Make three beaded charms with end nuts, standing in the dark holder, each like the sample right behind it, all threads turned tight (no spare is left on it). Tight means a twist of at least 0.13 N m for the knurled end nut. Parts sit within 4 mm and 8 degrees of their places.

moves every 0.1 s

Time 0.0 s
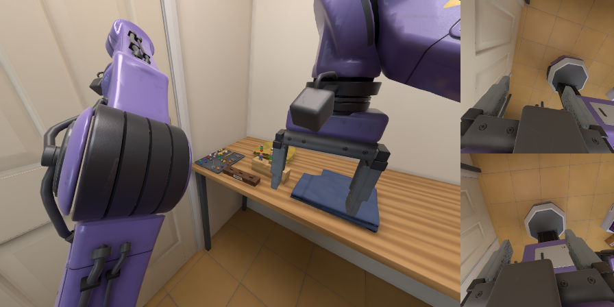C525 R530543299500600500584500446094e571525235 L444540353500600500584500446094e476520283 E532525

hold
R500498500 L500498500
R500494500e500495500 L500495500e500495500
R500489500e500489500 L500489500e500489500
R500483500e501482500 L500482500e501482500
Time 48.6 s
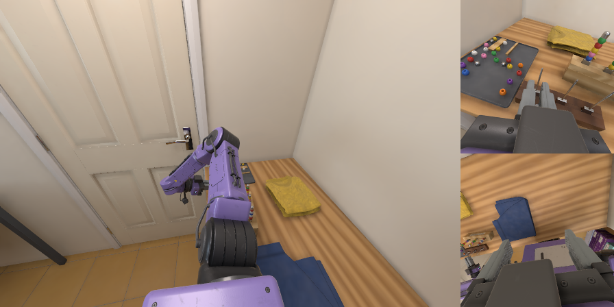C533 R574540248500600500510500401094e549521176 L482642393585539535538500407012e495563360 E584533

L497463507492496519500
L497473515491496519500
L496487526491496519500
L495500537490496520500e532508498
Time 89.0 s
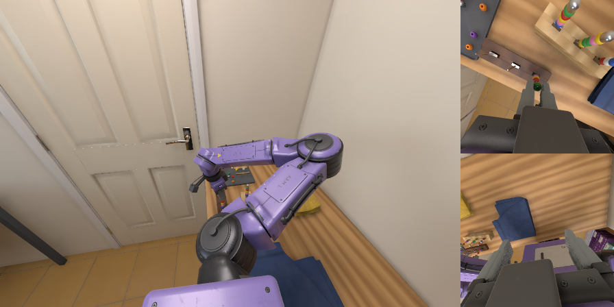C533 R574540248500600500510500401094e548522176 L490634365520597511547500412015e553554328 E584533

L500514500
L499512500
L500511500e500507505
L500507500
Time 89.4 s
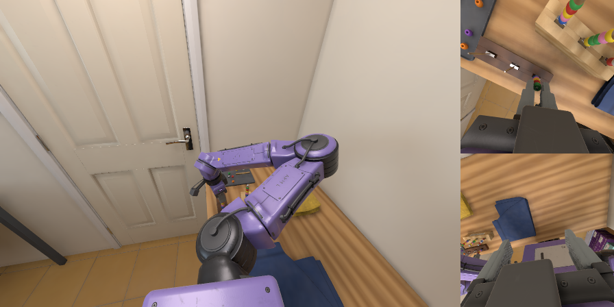C533 R574540248500600500510500401094e548522176 L490638365520597510547500412015e552556330 E584533

hold
hold
hold
L500500499500500500510
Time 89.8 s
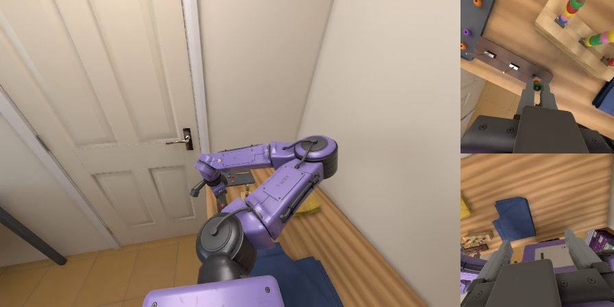C533 R574540248500600500510500401094e548522176 L490639365520597511547500412017e553557330 E584533

L500500500500500500505
L500499500
L500493500
L500486501
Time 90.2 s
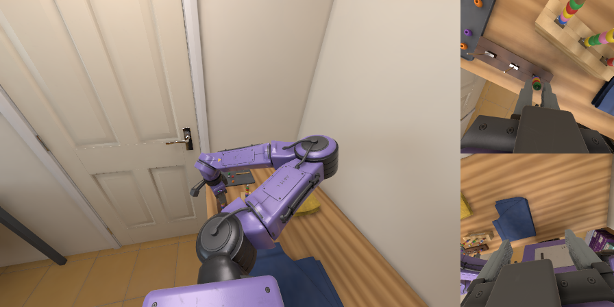C533 R574540248500600500510500401094e548522176 L490638365520597511547500412020e553557330 E584533

L501476507500499501500
L501470517499499501500
L503476535498498503500e497497501
L505487550497497504500e494504511
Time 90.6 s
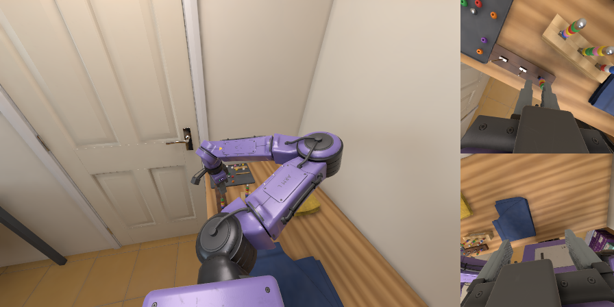C533 R574540248500600500510500401094e548522177 L491629373517598510548500412020e553554329 E584533

L506497560497496505500e491509518
L507501563497496505500e487509522
L506504564498496505500e485511524
L506509562498496505500e483514526
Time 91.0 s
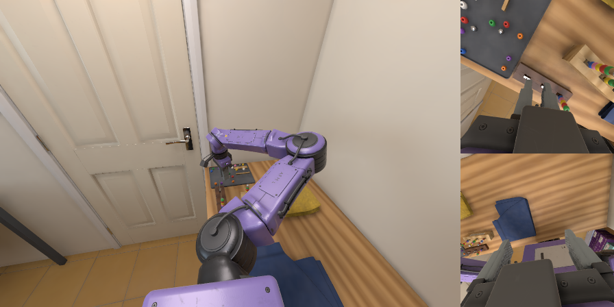C533 R574540248500600500510500401094e548522176 L493629395511599506552499415020e549557335 E584533

L505520557498495505500e482521528
L505533551498495505500
L504544545498495505500
L504547541498496504500
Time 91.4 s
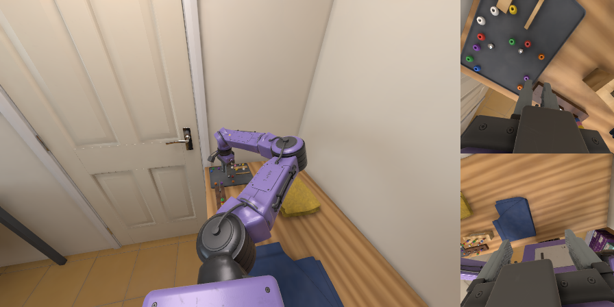C533 R574540248500600500510500401094e548522176 L495641412504600502557499418020e542565345 E584533

L504542537498496504500
L503532534498497503500
L502521527499498503500e482520515
L501512519e488514509
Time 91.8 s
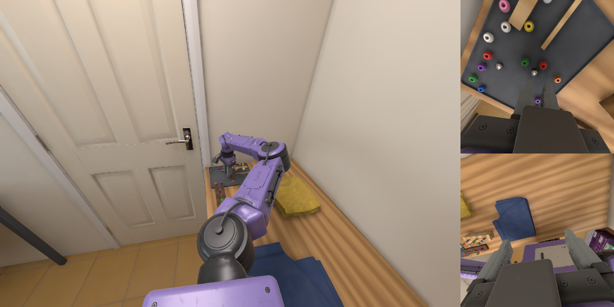C533 R574540248500600500510500401094e548522176 L496651424500600499560499420020e534573352 E584533

L501506510e495509504
hold
hold
hold
hold
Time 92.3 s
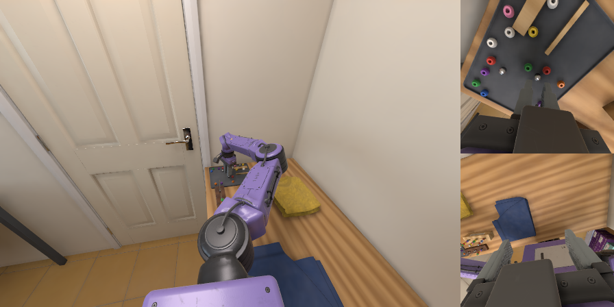C533 R574540248500600500510500401094e548522176 L496652426500600500560500420020e533576353 E584533

L501508501
L501516501
L501521501
L500519501
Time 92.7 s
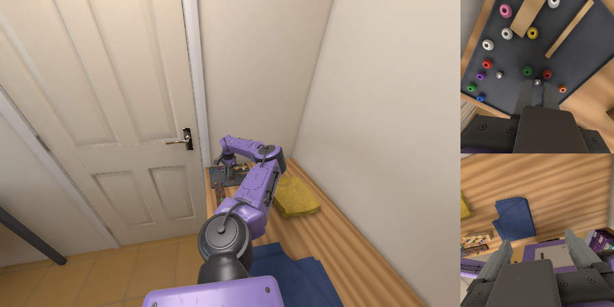C533 R574540248500600500510500401094e548522176 L496657426500600500560500420020e532577354 E584533

L500512500
hold
hold
L500500499500500500488
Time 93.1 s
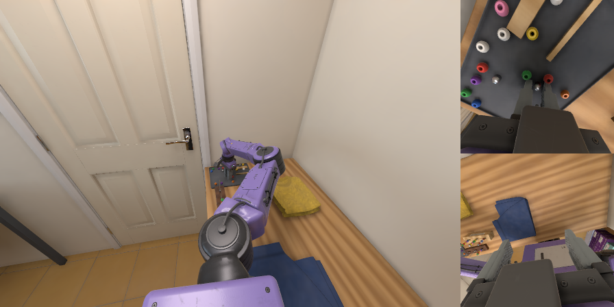C533 R574540248500600500510500401094e548522176 L496660426500600500560500420020e532579354 E584533

L500500500
hold
hold
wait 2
L500493500
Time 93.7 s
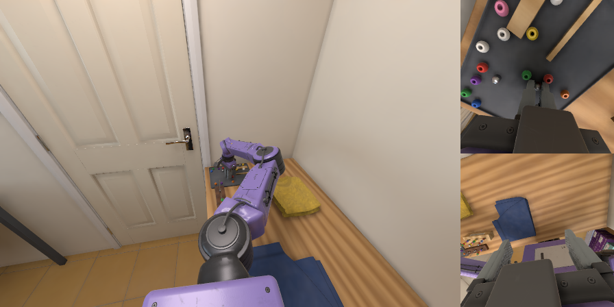C533 R574540248500600500510500401094e548522176 L496660426500600500560500420012e532579354 E584533

L500484498500499500500
L500470492500495500500e510485493
L499460484500490500500e516479488
L497457475500484500500e521476483
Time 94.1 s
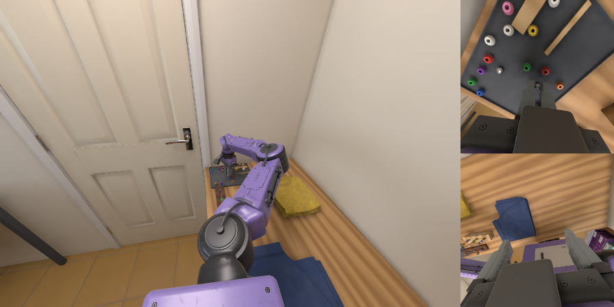C533 R574540248500600500510500401094e548522176 L496651424500600500564500423012e535574352 E584533

L496459468500479500500e523476480
L496463464499477500500
L497466462499476500500
L496470460499476500500
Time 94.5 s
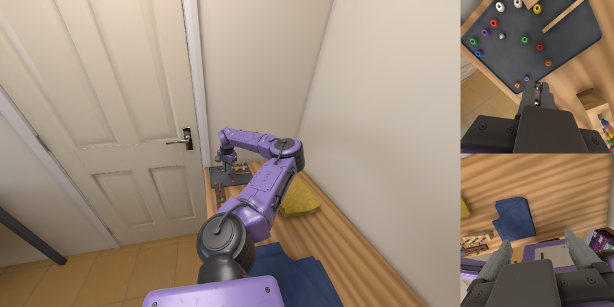C533 R574540248500600500510500401094e548522176 L495638412500600501581501442012e543566345 E584533

L496475458499476500500
L495482455499476500500e518486476
L496489452499475500500e519490475
L495495450499475500500e519494475
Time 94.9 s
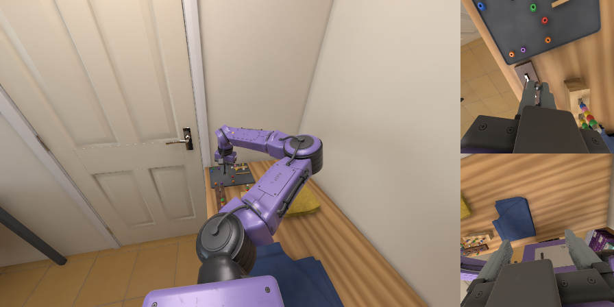C533 R574540248500600500510500401094e548522176 L494631397500600501595500468012e549560336 E584533

L495499449499475500500e517494475
L495501449499476500500e516495475
L495502449499476500500e514496476
L495501453499478500500e512497478
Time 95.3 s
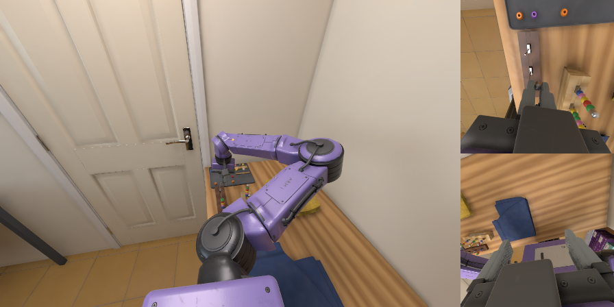C533 R574540248500600500510500401094e548522176 L492630380500600501600500497012e555558327 E584533

L496501459499481500500e510498481
L497501469499486500500
L498501479499487500500
L499501489499472500500e501497495
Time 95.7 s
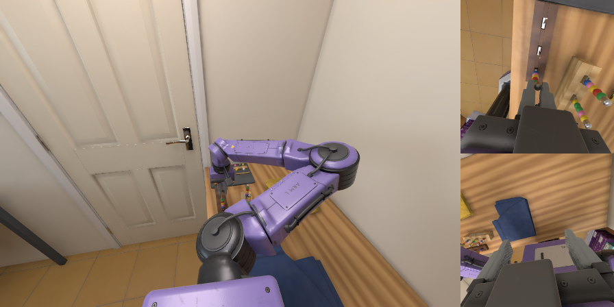C533 R574540248500600500510500401094e548522176 L491631368500600500599500517012e558557321 E584533

L499500496500452500500e499495498
L499500499500438500500e497493499
L500500500500433500500e497492499
L500500500500432500500e497493499
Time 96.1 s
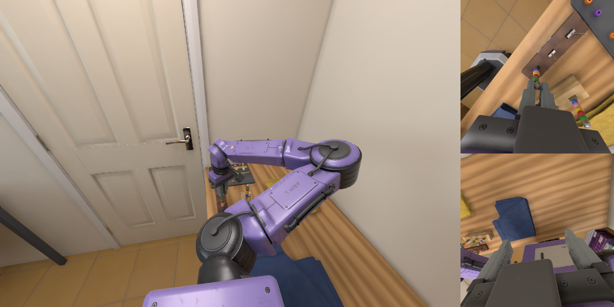C533 R574540248500600500510500401094e548522176 L491631367500600500568500573012e557555320 E584533

L500500500500432500500e497493499
L500500500500432500500e497494499
L500500500500432500500e497494499
L500499500500432500500e498495499
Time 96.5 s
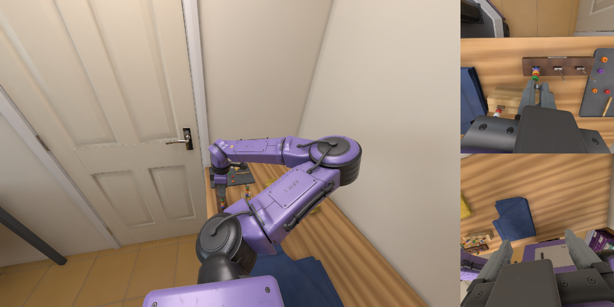C533 R574540248500600500510500401094e548521176 L491631367500600500492500600012e556552320 E584533

L500499499500432500500
L500500500500432500500e499495499
L500500500500432500500e498496500
L500500500500432500500e499498500
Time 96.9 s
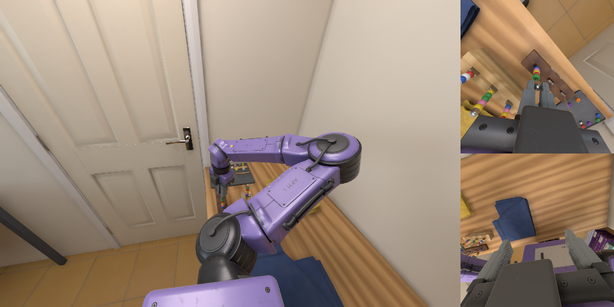C533 R574540248500600500510500401094e548522176 L491631367500600500422500562012e556551320 E584533

L500500500500435500500
L500500500500454500500
hold
hold
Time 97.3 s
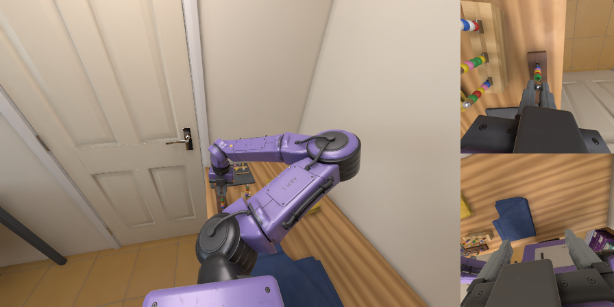C533 R574540248500600500510500401094e548522176 L491631367500600500400500507012e555549320 E584533

hold
hold
L500505500e502505502
L500510500500499500500
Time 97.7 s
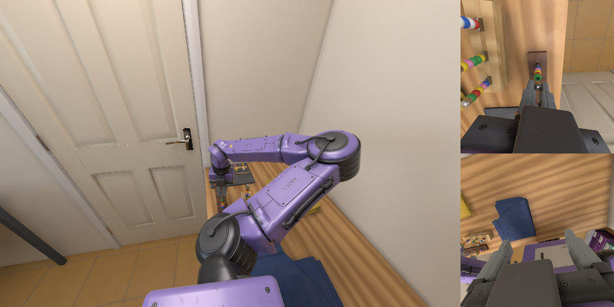C533 R574540248500600500510500401094e548522176 L491632367500600500400500506012e555549320 E584533

L500512500
L500509500
L500507500
L500506500
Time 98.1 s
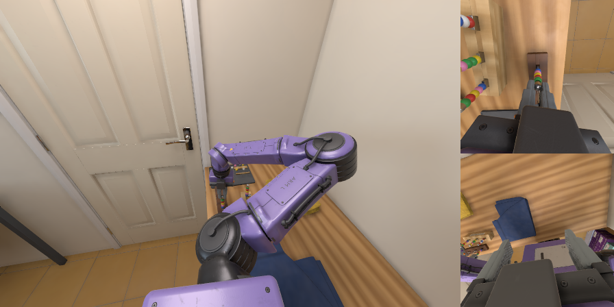C533 R574540248500600500510500401094e548522176 L491635367500600500400500505012e555551321 E584533

L500506500
L500505500
hold
hold
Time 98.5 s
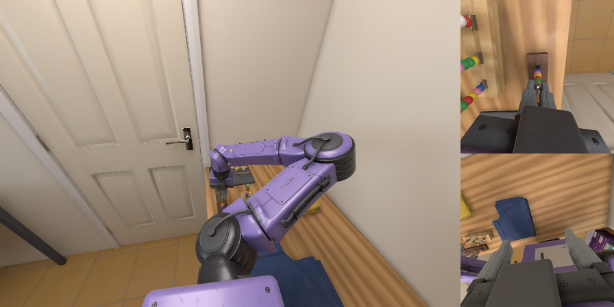C533 R574540248500600500510500401094e548522176 L491636367500600500400500505012e555551322 E584533

L500502500500520500500e503504500
L501502499500540500500
L502502499500555500500e504507499
L502502499500558500500
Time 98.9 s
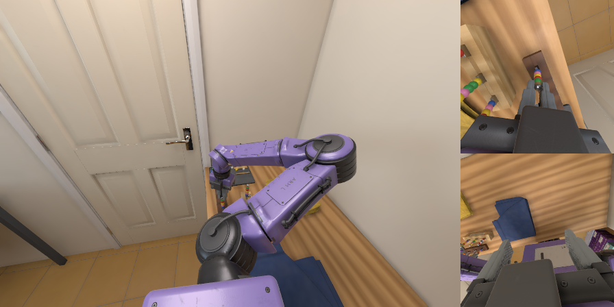C533 R574540248500600500510500401094e548522176 L491636367500600500413500549012e556552322 E584533

L502502499500559500500e505508498
L502502498500559500500
L501502498500559500500e506508498
L501502498500559500500
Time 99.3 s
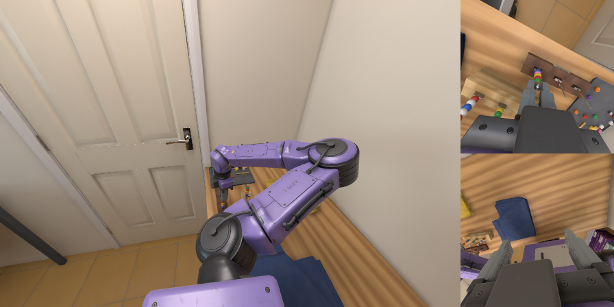C533 R574540248500600500510500401094e548522177 L492636366500600500465500594012e557554321 E584533

L501502497500559500500e504509500
L500502497500559500500
L499502497500559500500e504510500
L499502498499559500500
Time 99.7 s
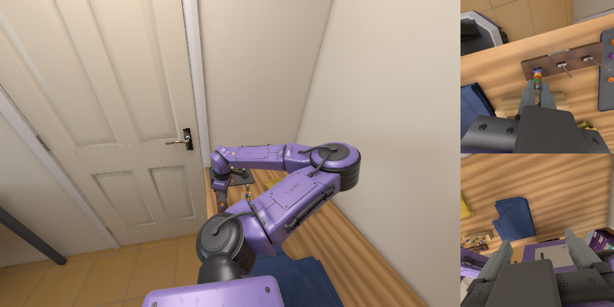C533 R574540248500600500510500401094e548522176 L492636365500600501535499594012e558557321 E584533

L499501498499559500500e503512502
L499501498499559500500
L498501498500559500500e504513502
L498501499500560500500
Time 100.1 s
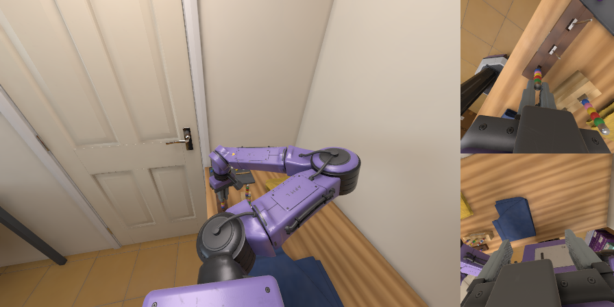C533 R574540248500600500510500401094e548522176 L491636365500600500587500549012e560560321 E584533

L497501499500560500500e504515503
L497501500500559500500
L497501500500559500500e503515503
L497501501500559500500
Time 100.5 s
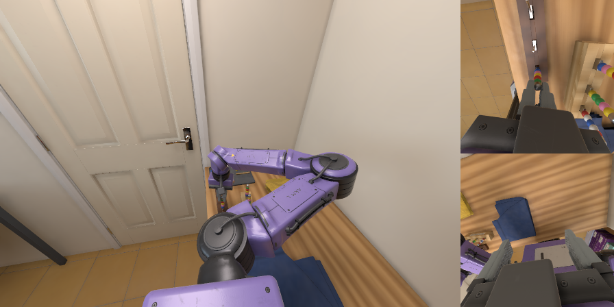C533 R574540248500600500510500401094e548521176 L490636365500600500598500479012e561564322 E584533

L498501501500559500500e503516503
L498501501500559500500
L498501502500559501500e502519503
L498501502500559500500
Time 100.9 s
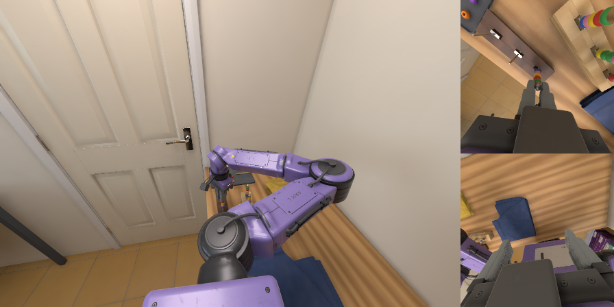C533 R574540248500600500510500401094e548522176 L490636365500600500560500420012e561569323 E584533

L499501502500559500500e503519502
L499501502500559500500
L500501502500559500500e501519502
L500501502500559500500
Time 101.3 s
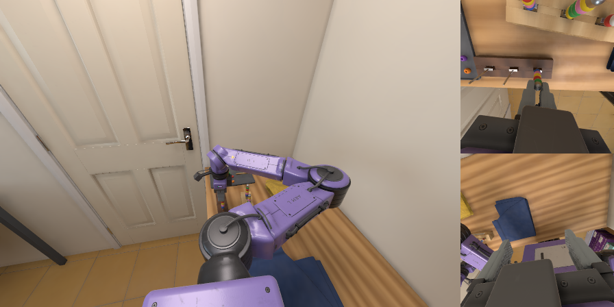C533 R574540248500600500510500401094e548522176 L489637366500600500494500400012e562575324 E584533

L500501502501559500500e501519501
L501501502501555500500
L501501502500539500500
hold
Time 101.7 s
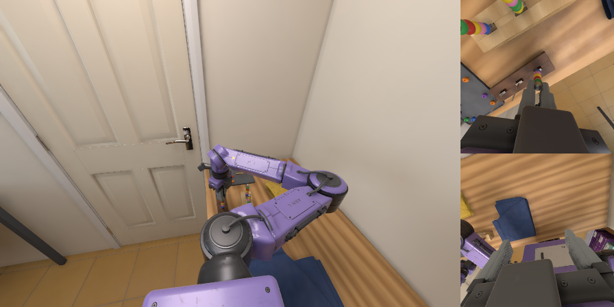C533 R574540248500600500510500401094e548521177 L490636367500600500440500420012e562581324 E584533

L500501500500507500500
hold
hold
hold
L500501500500500500510
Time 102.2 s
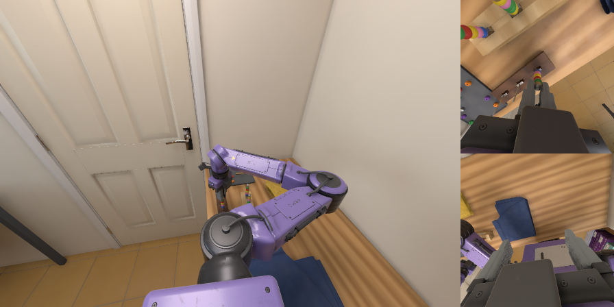C533 R574540248500600500510500401094e548521177 L490636367500600500437500422012e562581324 E584533

L500501500500500500507
hold
L500500500
hold
L502500498
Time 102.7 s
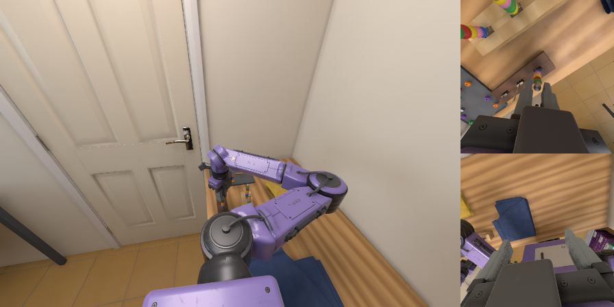C533 R574540248500600500510500401094e548521177 L490636367500600500437500422019e562581324 E584533

L503500497
L503500497
hold
hold
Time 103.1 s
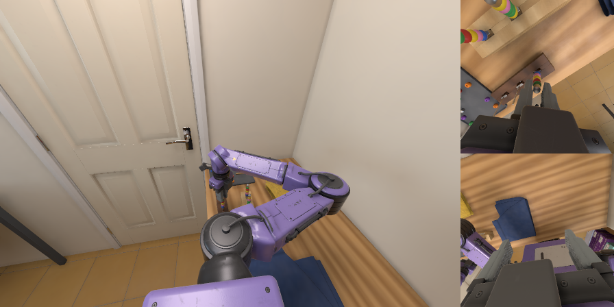C533 R574540248500600500510500401094e548521177 L490637366500600500437500422019e563581323 E584533

hold
L500500500500482500500e500499500
L500500500500464500500
L500500500500446500500e500485499
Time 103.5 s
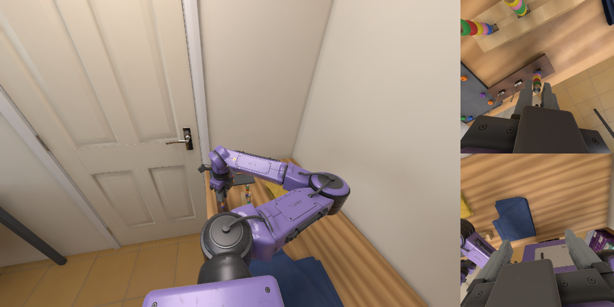C533 R574540248500600500510500401094e548522176 L491637366500600500452500412019e563580323 E584533

L500500500500438500500
L500499500499433500500e498479500
L500499500499432500500
L500499500500431500500e497481499
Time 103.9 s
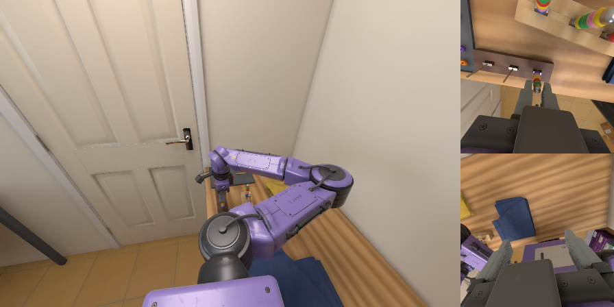C533 R574540248500600500510500401094e548522176 L491637366500600500527500404019e562573323 E584533

L500500500500431500500e498484499
L500500500500431500500
L500500500500432500500e497484499
L500500499500432500500
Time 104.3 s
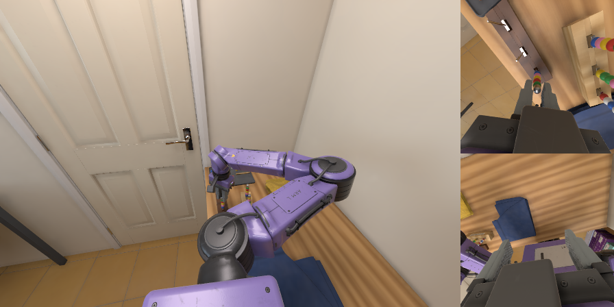C533 R574540248500600500510500401094e548522176 L491637366500600500590500456019e561567322 E584533

L500500499500432500500e496486499
L500499500500431500500e496486499
L500499500500431500500e496487499
L500499500500431500500e496488499
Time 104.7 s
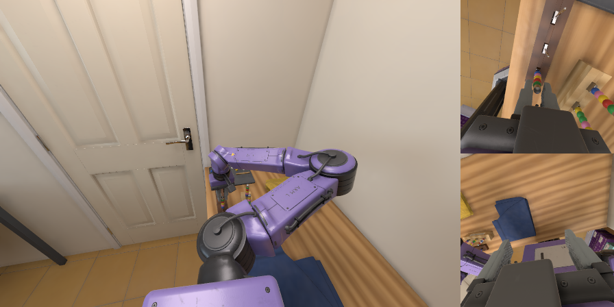C533 R574540248500600500510500401094e548522176 L491637366500600500593500537019e560561322 E584533

L500500500500432499500
L500500500500432499500e496489500
L500500500500431500500
L500500500500431500500e497492499
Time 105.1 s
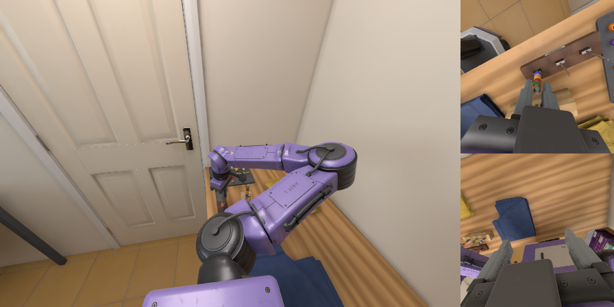C533 R574540248500600500510500401094e548522176 L491637366500600500535500594019e558557322 E584533

L501500500500431500500e497492499
L500500500500431500500
L500500500500432500500e497492499
L500499500500432500500e497493499
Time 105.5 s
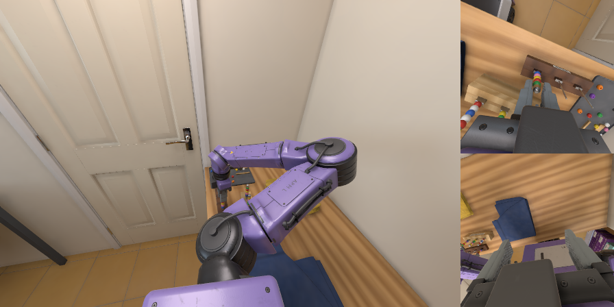C533 R574540248500600500510500401094e548522176 L491637366500600500454500589019e556554322 E584533

L500499500500432500500e498495499
L500499500500431500500
L500500500500431500500e497494500
L500500499500431500500
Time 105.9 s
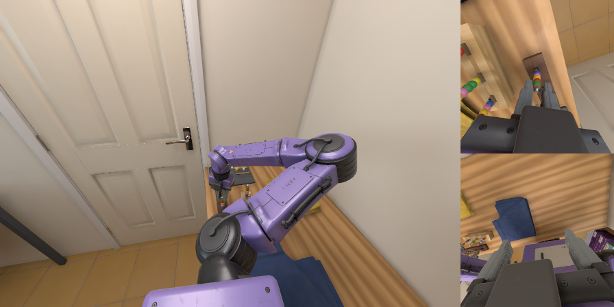C533 R574540248500600500510500401094e548522176 L491637366500600500403500526019e555551322 E584533

L500500499500435500495e498497500
L500500500500453500500
L500500500500479500493
L500500500500514500500e501502500
